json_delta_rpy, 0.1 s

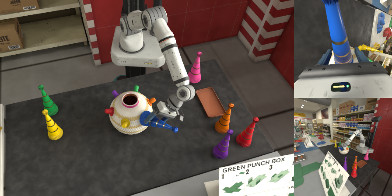R 689 164 170, 28 -62 -73, 27 -68 68, 75. Base. Camera 1399 169 1290, -61 -3 -79, -7 100 1

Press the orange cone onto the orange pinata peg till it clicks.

{}
